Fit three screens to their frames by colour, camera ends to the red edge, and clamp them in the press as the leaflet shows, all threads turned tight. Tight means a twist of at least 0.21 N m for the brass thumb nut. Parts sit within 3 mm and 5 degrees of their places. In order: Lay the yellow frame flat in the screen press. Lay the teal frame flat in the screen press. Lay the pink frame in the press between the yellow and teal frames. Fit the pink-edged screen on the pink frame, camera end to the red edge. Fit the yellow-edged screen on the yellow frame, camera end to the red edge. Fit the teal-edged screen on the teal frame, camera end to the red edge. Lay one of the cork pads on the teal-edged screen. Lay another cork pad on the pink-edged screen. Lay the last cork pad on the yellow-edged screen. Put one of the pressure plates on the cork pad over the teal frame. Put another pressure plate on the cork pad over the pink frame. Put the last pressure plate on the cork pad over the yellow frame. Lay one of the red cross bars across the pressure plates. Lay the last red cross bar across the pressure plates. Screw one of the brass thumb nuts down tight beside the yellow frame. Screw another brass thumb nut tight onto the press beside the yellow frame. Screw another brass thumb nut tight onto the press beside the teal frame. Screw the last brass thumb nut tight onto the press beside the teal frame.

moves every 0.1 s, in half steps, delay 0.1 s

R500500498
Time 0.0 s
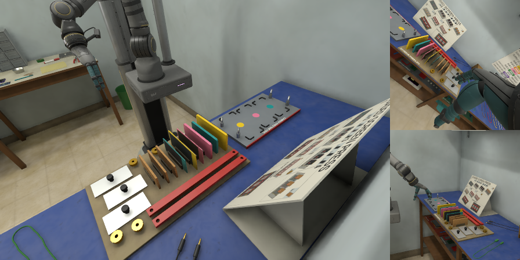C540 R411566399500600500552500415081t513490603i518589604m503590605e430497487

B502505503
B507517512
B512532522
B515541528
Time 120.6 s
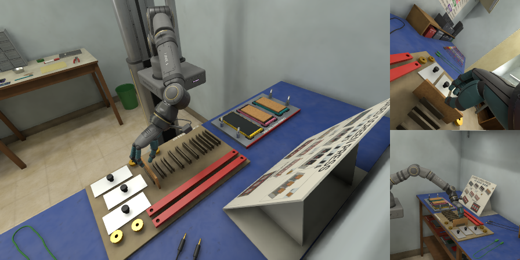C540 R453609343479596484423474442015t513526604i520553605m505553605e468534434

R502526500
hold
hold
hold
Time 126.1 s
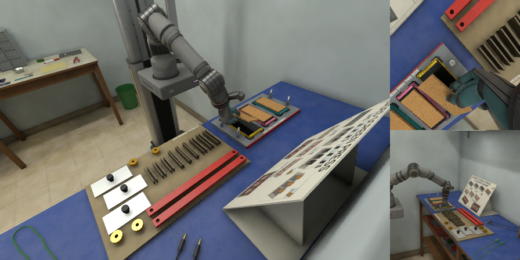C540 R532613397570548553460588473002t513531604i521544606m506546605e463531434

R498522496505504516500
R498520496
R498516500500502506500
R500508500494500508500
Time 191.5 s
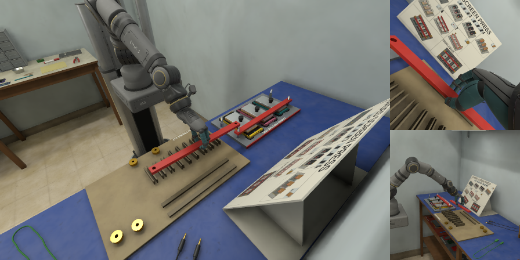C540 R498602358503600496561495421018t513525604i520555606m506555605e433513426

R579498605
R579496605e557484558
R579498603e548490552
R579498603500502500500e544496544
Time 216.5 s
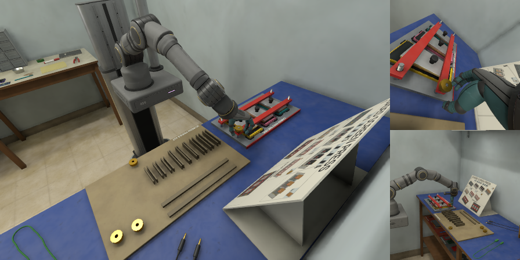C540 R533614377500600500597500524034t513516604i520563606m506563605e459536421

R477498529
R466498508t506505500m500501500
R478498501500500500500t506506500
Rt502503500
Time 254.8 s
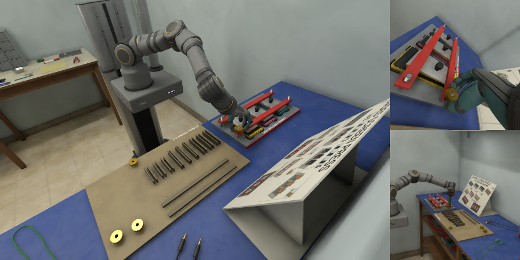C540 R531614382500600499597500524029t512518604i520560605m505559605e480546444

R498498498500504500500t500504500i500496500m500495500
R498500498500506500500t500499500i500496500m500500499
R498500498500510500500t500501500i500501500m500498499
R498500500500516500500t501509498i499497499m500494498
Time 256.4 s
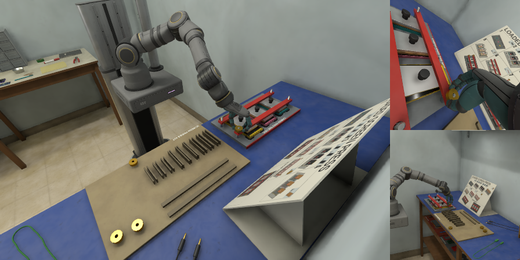C540 R531614383500600500589500455020t508523604i520552605m505558606e482542462

R494498492498522500500t511520493m499485494e503506518
R498500498500492500500e500500494
hold
hold
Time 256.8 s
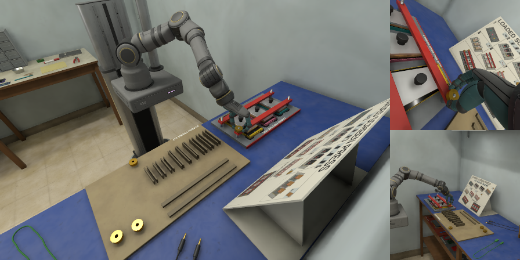C540 R531614383500600500587500450020t507523603i520552604m506558606e482542463

Rt512520494
R498498496500502500500
Rt507511497i499497499m499491497
Rt500501500i500499500m500499500
Rt499499500i500501500m500501500
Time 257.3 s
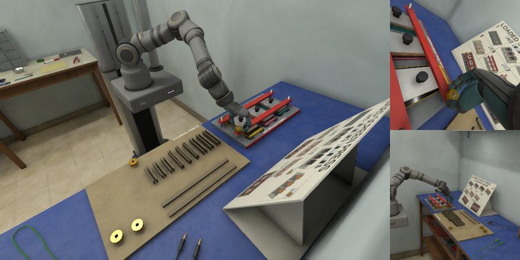C540 R531614383500600500588500452021t508522604i520552605m506559606e482541463

Rt500499500i500502500m500502500
Rt501499500i500503500m500502500
Rt501498500i500503500m500502500
Rt502492500i500510500m500507499
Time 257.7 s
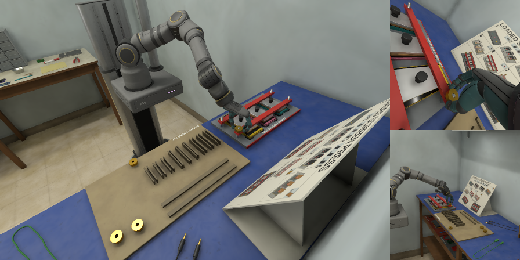C540 R531614383500600500588500452026t508520604i520556605m506561606e482541463

Rt503493500i500511500m500505499
Rt503495500i499509500m500503499
Ri499503500
R500496500t502500500
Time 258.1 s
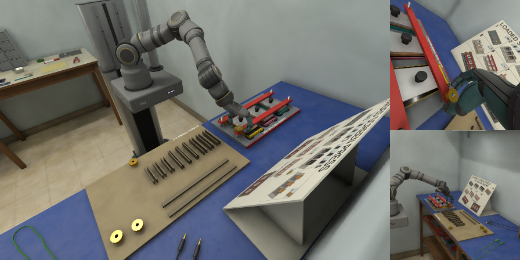C540 R531614383500600500588500452040t511513604i520566605m506566605e482542463

R500486500
R500472500
R498452500
R498442498
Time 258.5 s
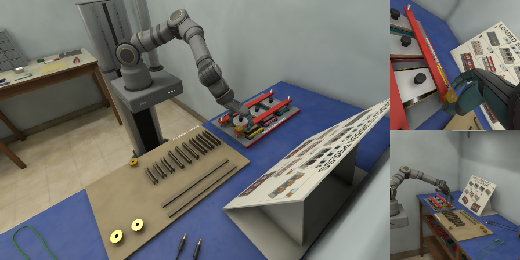C540 R531610383500600500588500452040t513513604i520565605m506566605e482540463

R498442498
R498456498
R498474498
hold
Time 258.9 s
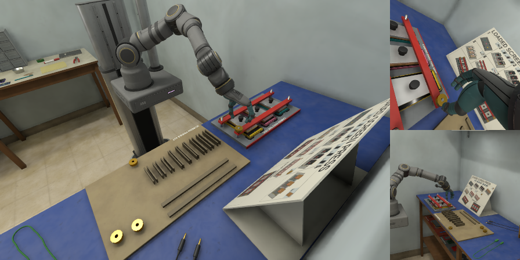C540 R531602383500600500588500452040t513514604i520565605m506566605e480536464

hold
hold
hold
B500492500
B500477500
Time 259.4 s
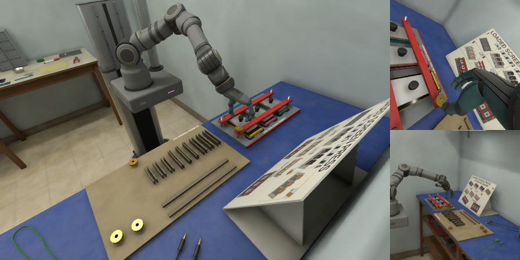C540 R531602383500600500588500452040t513514604i520565605m506566605e480536463

B500460500
B500450500
B501448501
R502500502 B501455501
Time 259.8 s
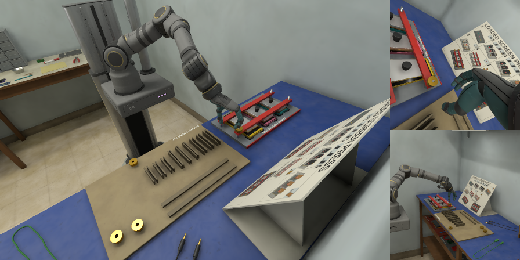C540 R516602372500600500588500452040t513514604i520565605m506566605e465536453

B500468500
hold
hold
hold
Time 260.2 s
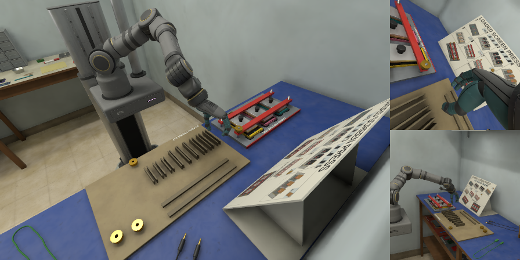C540 R510602367500600500588500452040t513514604i520565605m506566605e459536448

hold
hold
hold
hold
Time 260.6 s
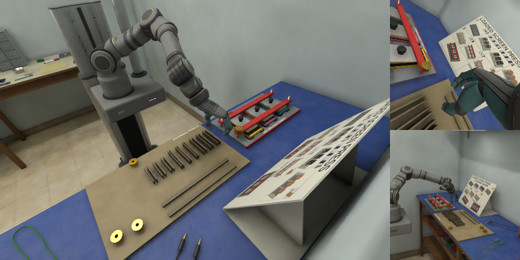C540 R510602367500600500588500452040t513514604i520565605m506566605e459536448

R483502481500504500500
R464504462500510500500
R441508435500516500500
R426510419500520500500
R418510410500522500500
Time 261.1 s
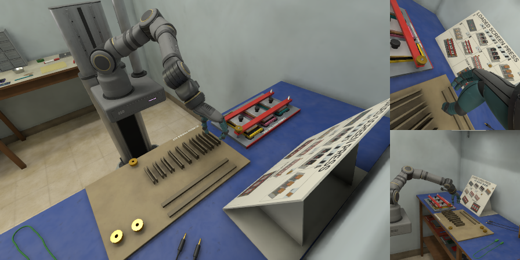C540 R504603360500600500585500447040t513514604i520565605m506566605e458536443

R414512406500522500500e495516440
R414512406500522500500e493520438
R412512404500524500500e491522434
R414510404500524500500e485520431
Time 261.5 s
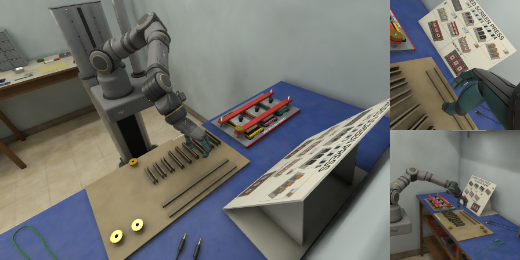C540 R489605344500600500577500436040t513514604i520565605m506566605e457539432

R414512404500524500500e481524429
R414512406500524500500
R414512406498524500500
R414512406498524500500
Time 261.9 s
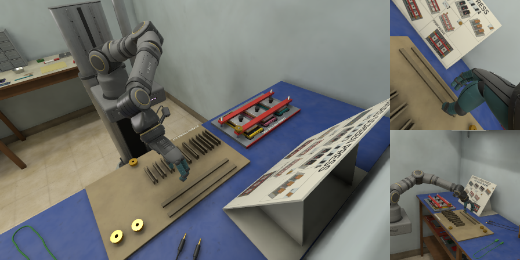C540 R474607327500600501567501425040t513514604i520565605m506566605e453543419

R414512406498522500500
R416512408500522500500
R418514412500522500500
R435524429500518500500
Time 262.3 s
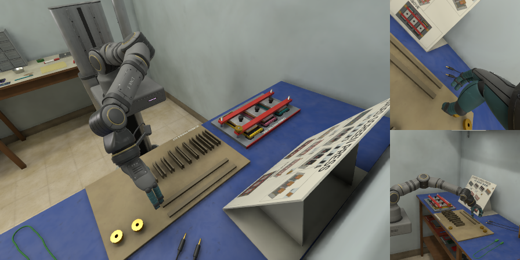C540 R459609311500600501556501417040t513514604i520565605m506566605e445549406

R454532450498512498500
R477534475498506498500
R489528488
R498518496
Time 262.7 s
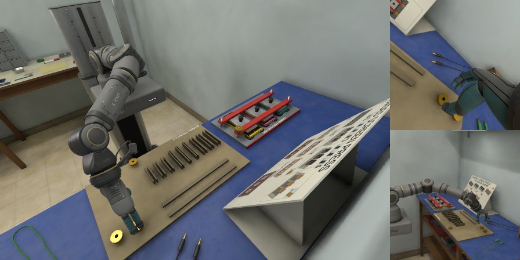C540 R452615303500600500550500413040t513514604i520565605m506566605e440553400

R498510498
hold
hold
R500500500
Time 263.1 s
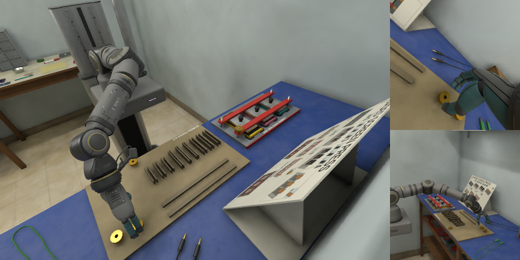C540 R451617302500600500549500413040t513514604i520565605m506566605e440554400

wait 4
R500500502
hold
hold
hold
R500512502
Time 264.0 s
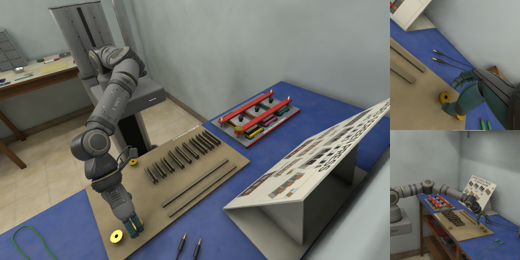C540 R452617303500600500550500413040t513514604i520565605m506566605e440554400

R500526502
R500536502500502502500
R498534500
R498522500
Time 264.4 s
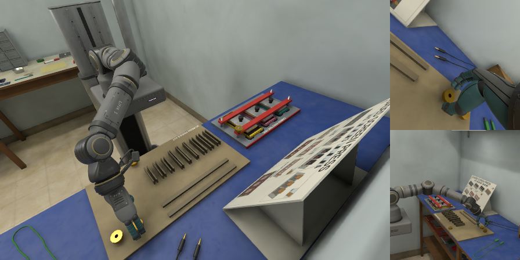C540 R452622303500600500549500413040t513514604i520565605m506566605e440556400

hold
hold
hold
Rt500504500i500496500m500495500
hold
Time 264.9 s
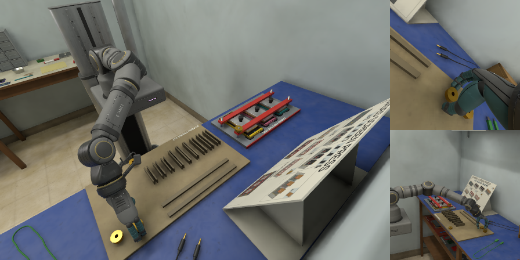C540 R451623303500600500549500413038t513514604i519565605m506565605e440557400

Rt500504500i500496500
Rt500504500i500496500m500495500
hold
Rt500503500i501496500m500495500
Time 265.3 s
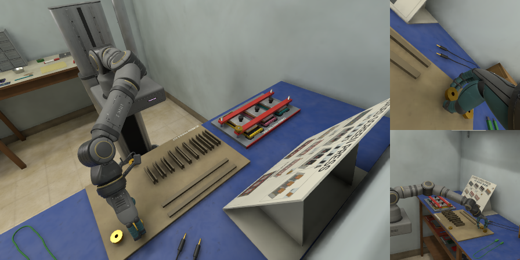C540 R451623303500600500549500413028t513519604i519560605m506559605e440557400

Rt500503500i501497500m500495500
Ri500496500m499500500
Rt500498500i500496500
Ri500496500
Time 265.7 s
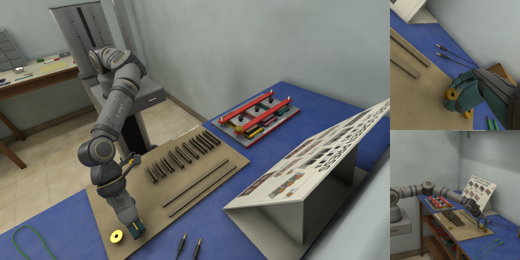C540 R451623303500600500549500413025t513519604i520556605m505558605e440557400

Rt500504500i499500500m500497500
Rt501510498i499498499m500494498
Rt501511498i499498499
R500500500t500507499m500496499
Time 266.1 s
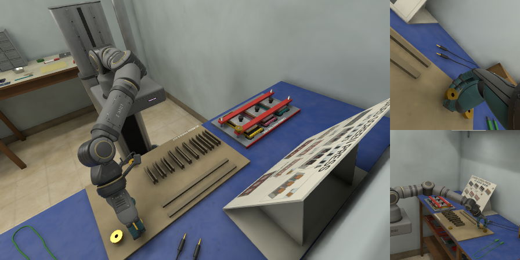C540 R451623303500600500549500413023t513521604i520555605m505556605e440557400

Rt500508499i500496499m500495499
hold
Rt500509498m500494498
hold
R500486500e502498500
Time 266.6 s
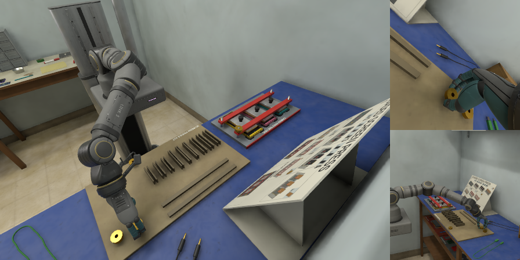C540 R451623303499600500549500413022t513521604i520555605m505556605e440557400

R500460500e504486506
R504432508500496500500e511472514
R515414523500492500500
R532422549500486500500t500510498i499495499
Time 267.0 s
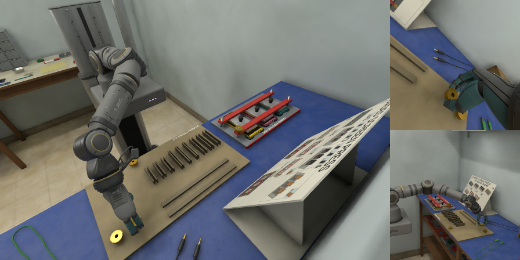C540 R452614304499600500550500414022t513520604i520555605m505556605e442553402

R551446576500478500500t500512497m500493498
R566472599500470500500t500513497i499494499
R575486611502466500500t501513497
R577488615502466500500m500492497e542460584
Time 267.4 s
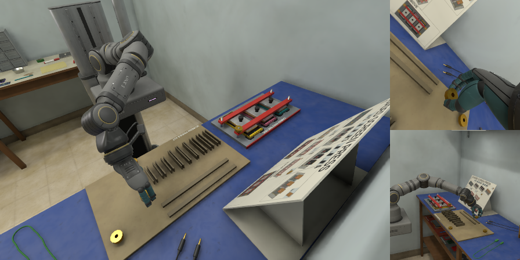C540 R463607319500600499563499422022t512521604i520554605m505556606e450543414

R577490615502466500500
R575490615502466500500
R577490615502466500500
R577490615502466500500
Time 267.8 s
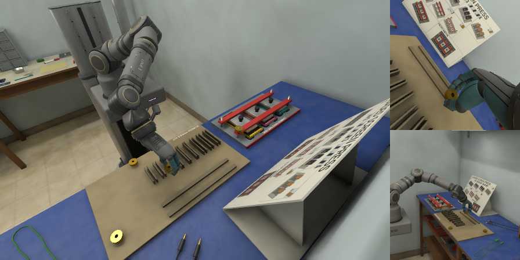C540 R476605339500600500577500437022t512521604i520554605m506556605e455536429

R577490615500466500500e512474580
R577490613500466500500e507478578
R575490613500466502500e503482574
R575490613502466502500t501512497i499496498m499493497e497480568
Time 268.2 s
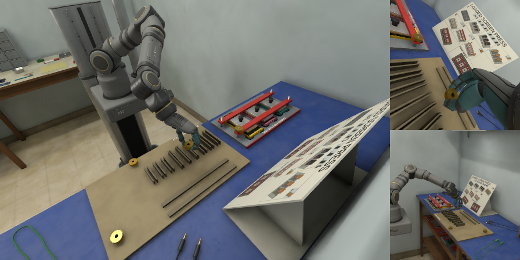C540 R490603359500600499589499454022t512521604i520554605m506556605e456532443

R575490613502466500500t501513496i499495498e495482566
R575490613502466500500e493484562
R577488611502466500500t501513497e491488558
R575490611502466500500e490492554
